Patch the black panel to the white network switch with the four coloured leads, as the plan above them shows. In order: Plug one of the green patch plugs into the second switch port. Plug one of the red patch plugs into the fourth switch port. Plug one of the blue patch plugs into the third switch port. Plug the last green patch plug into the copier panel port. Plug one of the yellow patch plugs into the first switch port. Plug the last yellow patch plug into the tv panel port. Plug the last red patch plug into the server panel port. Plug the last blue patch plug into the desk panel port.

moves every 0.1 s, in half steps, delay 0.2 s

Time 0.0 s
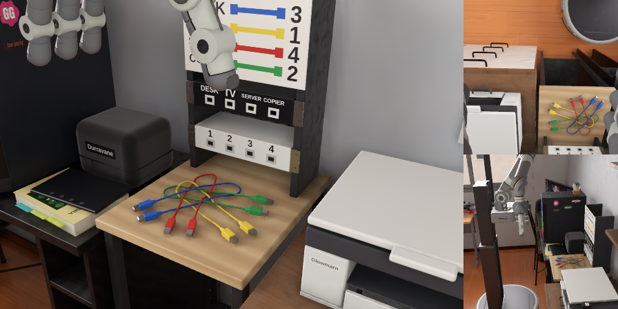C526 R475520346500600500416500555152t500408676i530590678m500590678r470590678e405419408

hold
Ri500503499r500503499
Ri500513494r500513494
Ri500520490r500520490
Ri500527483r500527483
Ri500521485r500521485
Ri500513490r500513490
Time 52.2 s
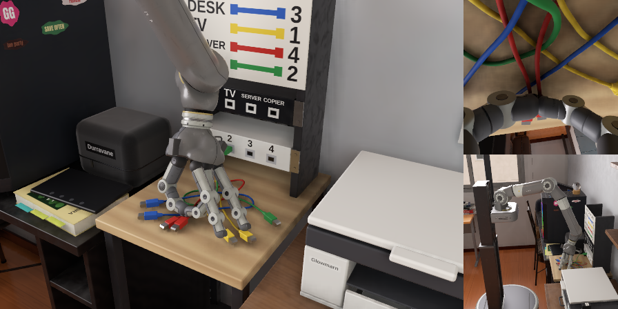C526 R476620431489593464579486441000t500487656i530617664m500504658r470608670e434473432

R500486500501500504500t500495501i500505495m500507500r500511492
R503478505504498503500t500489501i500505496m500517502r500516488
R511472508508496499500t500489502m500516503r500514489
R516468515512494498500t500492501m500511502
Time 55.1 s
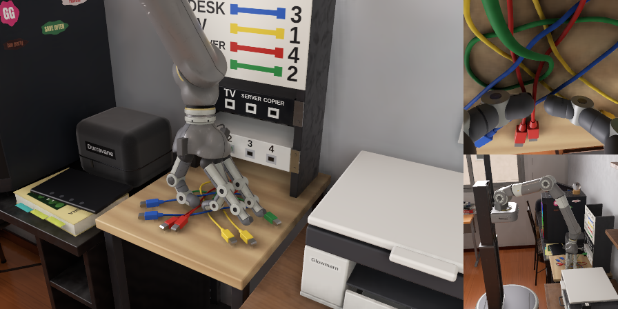C526 R482620438500597478584488447008t500482658i530619662m500513660r470624657e436469429

Rt500505500m500495500
Rt500505500m500495500
Rt500505500m500495500
Rt500505499
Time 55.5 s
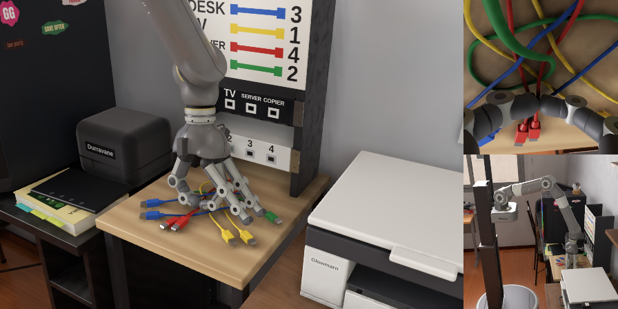C526 R482620438500597478584488447000t500486658i530619662m500507660r470624657e436469429

Rt500504497i500505496m500493496r500499500
Rt500508495i500501499m500487492r500496504
R500500498t500511493i500496503m500483489r500492506
R505496493497496495500i500493506r500492506
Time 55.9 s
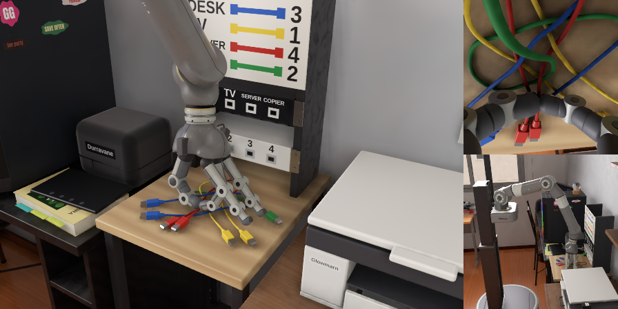C526 R482620438500597478584488447000t500487660i530620661m500507662r470622659e436469429

R511492486495490491500i500494504r500492506
R517490472495478491500i500496503r500492505
R523490457495470493500i500496503r500492505
R522498455499470496500i500495503r500492505
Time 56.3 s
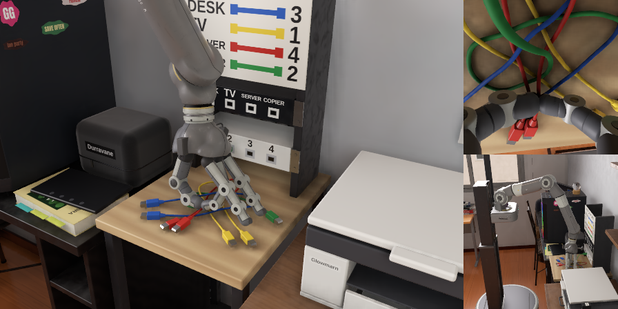C526 R484619435505597476586483452000t500487659i530611668m500506662r470613667e434468430

R517504462500476500500i500498501r500492505
R506508479501486504500i500499500r500492504
R499510494501494506500t500510493i500499501m500484489r500495502
R498508498501498504500t500505495i500503498m500491493r500504497
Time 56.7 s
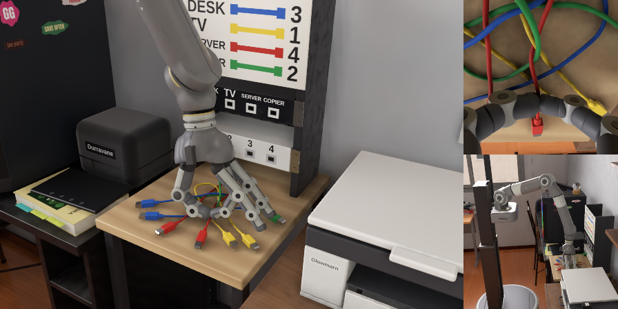C526 R488618427512597477594482471000t500487659i530607671m500506662r470602673e435465427

Rt500495498i500511492m500505497r500516490
Rt500489499i500509493m500515498r500517490
Rt500488500i500517486m500517500r500516489
Rm500512501r500512490
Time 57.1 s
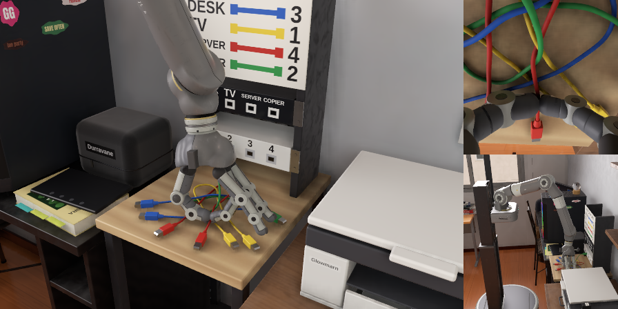C526 R488620426509597478595484472000t500485658i530611669m500508659r470609668e437466425

Rt500496500m500505501
Ri500505496m500501500
Ri500505496
Ri500503497
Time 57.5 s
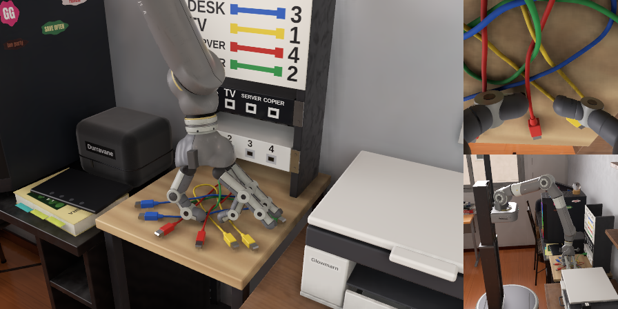C526 R488620426509597478595484472024t500475658i530621660m500523660r470623658e437466425

R500498500
R500486500i500502498
R499474496496502501500
R491466484485506506500
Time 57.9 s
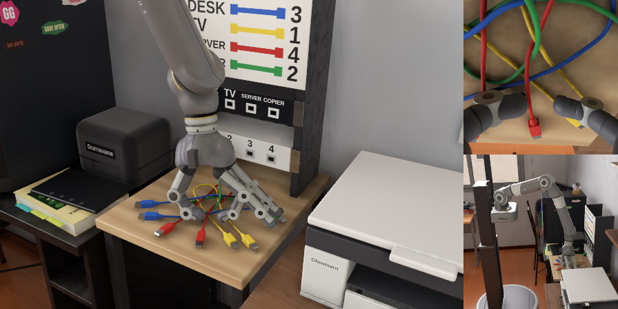C526 R488619426509597478595484472024t500475658i530622659m500523660r470624657e437466425

R484464475474510512500
R482470475469512513500
R484480475470510511500
R489492484481506507500
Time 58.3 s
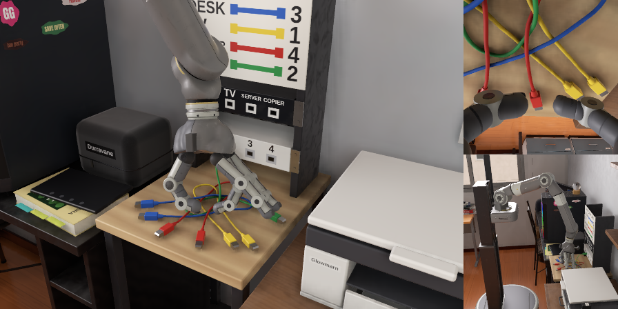C526 R486612422503594465594486469024t500475658i530623659m500523660r470624657e434463427

hold
hold
hold
R500504498504486503500
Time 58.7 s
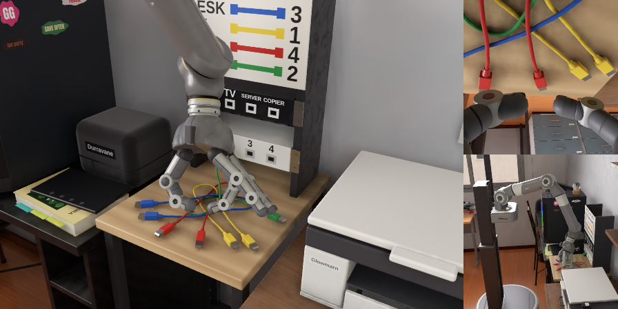C526 R483610419497589455593486467024t500475658i530623659m500523660r470624657e433467431

R501510494508470503500
R502522490510464502500
R503532492510466502500
R501536496506478501500
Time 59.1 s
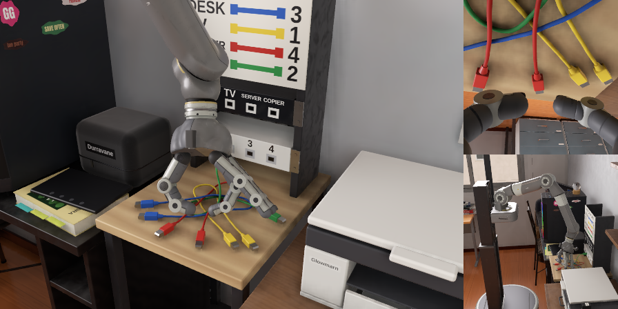C526 R484612418502591458597488480024t500475658i530623659m500523660r470624657e433465430

R500534498
R500524500
R500516500t500504500i500502498m500496500e509512493
Rt500505500m500495500e507504493
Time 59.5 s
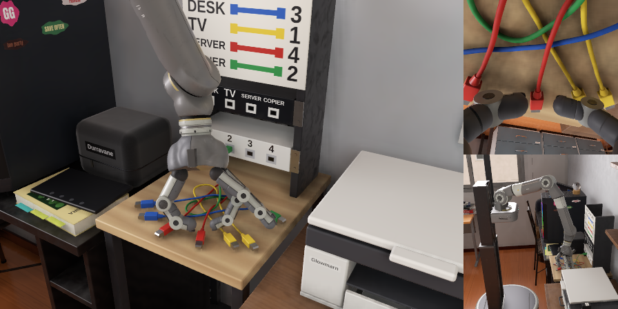C526 R484619418507592462599489493024t500475658i530623659m500523660r470624657e434468430

Rm500495500
Rt500504500m500495500
Rt500503500m500495500
Rt500503500m500495500
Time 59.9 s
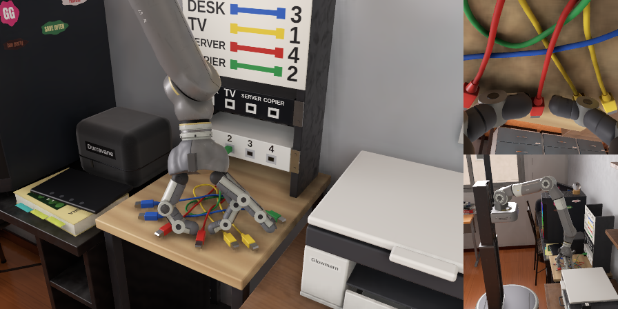C526 R484621418507592462599489493015t500479658i530622659m500518660r470624657e436470429

Rt500504500m500495500
Rt500499500m500499500
Rt500502498i500501499m500495497r500499502
Rt500505496i500497502m500490494r500496504
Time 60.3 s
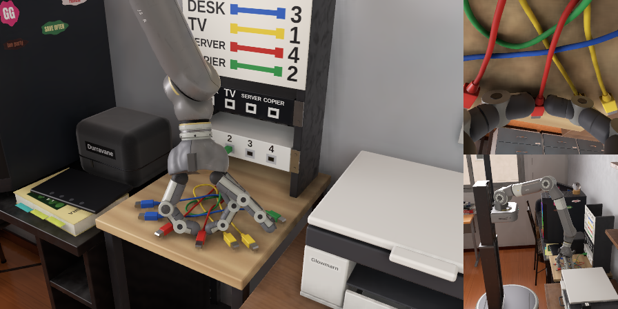C526 R484621418507592462599489493008t500482659i530622660m500513661r470624657e436470429

Rt500508495i500494505m500487492r500493506
Rt500505497i500492506m500493496r500493506
Rt500504497i500494504r500492506
Ri500496503r500492506
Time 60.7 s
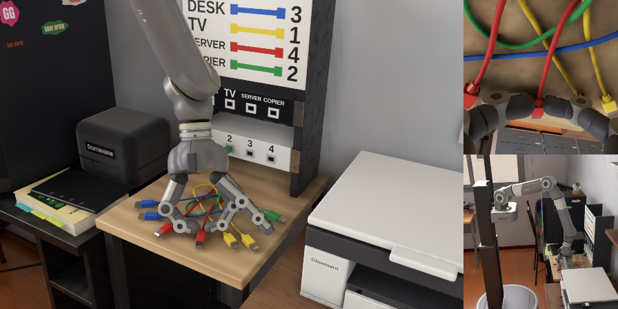C526 R484621418507592462599489493007t500482658i530615665m500512659r470620661e436470429

Rt500505497r500492506
Rt500507496i500499500m500490494r500492505
R500494500t500508495m500488493r500492505
R500484500500498502500t500509495i500498501m500486492r500492504
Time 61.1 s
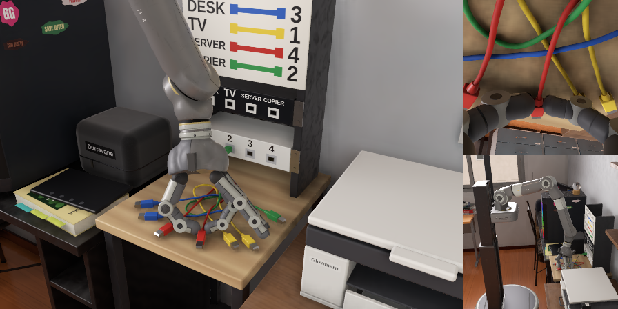C526 R484620418508592462599489493007t500482658i530610669m500512659r470610668e435469429

R502470500500490502500t500508495i500493504m500488493r500492504
R504462501500478500500t500505497i500492505m500493496r500492504
R506464503498458500500m500494497r500493503
R510468504496442499500i500496502m500493496
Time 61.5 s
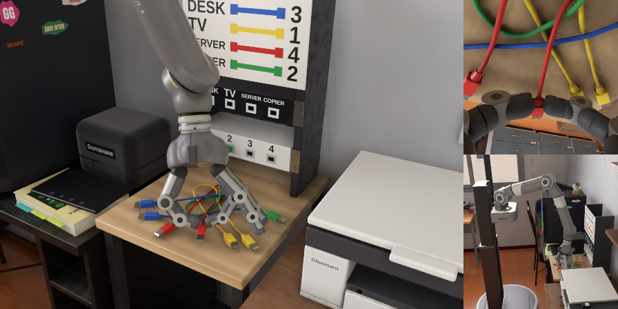C526 R485616418509592462599489498007t500482658i530605672m500512659r470600674e435466429

R511472504496430497500i500499500
R511476504496424497500t500506496m500491495
R511480504496424497500t500507496i500498501m500489494
R511482504498428498500t500509495i500497501m500487493
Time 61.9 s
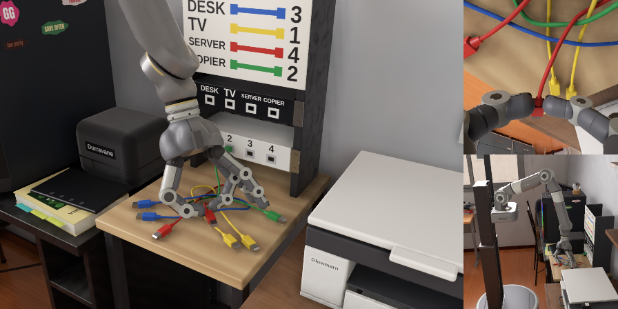C526 R487609419527591469589489544007t500482658i530600674m500512659r470594676e428458431

R508484503498432498500t500510494m500485491
R506482503499436496500t500511493i500498501m500484490e428534577
R509480506501434496500i500498501e451530552
R517480507501426496500t500513493m500482490e479528529
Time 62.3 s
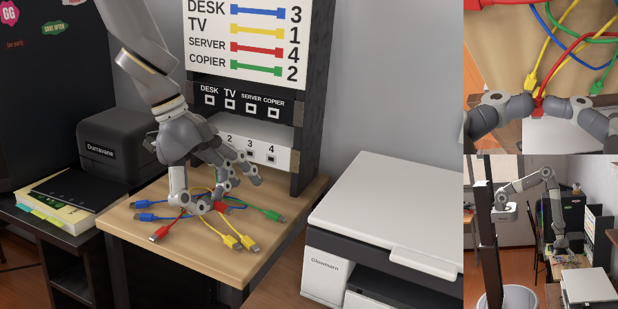C526 R490605420541590486553489584007t500482658i530597675m500512659r470594676e416457443

R521482510501420496500e502530512
R525486520503418494500
R530490529503418494500
R535494534505420497500
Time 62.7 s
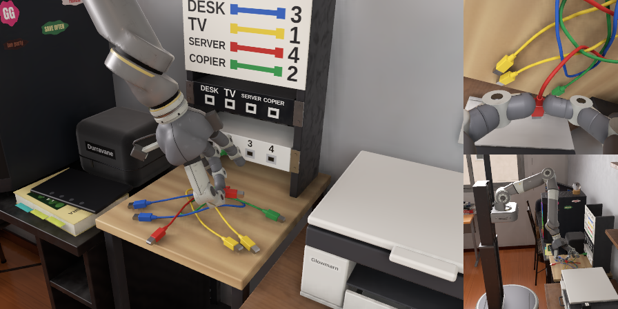C526 R493601423544589512498488599007t500482658i530595676m500512660r470594676e410463450

R536496539504422499500e556526467
R536496541504422499500e557530465
R536498541504426499500e557532461
R536502541504442499500e548532466
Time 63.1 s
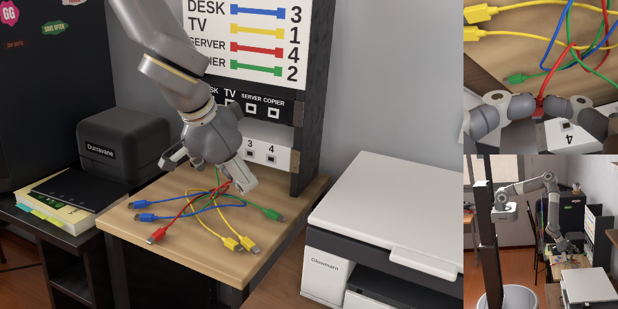C526 R500599431531588537441487579007t500483658i530595676m500513660r470594676e419468446

R534508540504460501500e537534476
R531514542502478500500
R526516541502490500500t500510494i500499500m500484490
R517514529t500507496i500498501m500489494r500499501
